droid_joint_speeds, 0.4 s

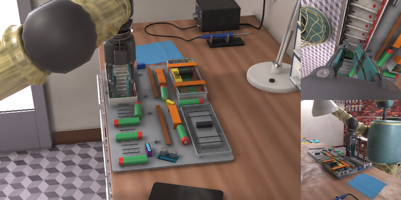R joints 121 12 72 105 -63 -73 -10, 600 159 46, 1 0 -100, 100 6 1, 26. Torso joints 494. Camera 619 -1033 713, 4 86 -51, 100 -6 -2

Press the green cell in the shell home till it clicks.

[0.06, 0.03, 0.07, -0.02, 0.07, -0.09, -0.03, 0.77, -0.001]
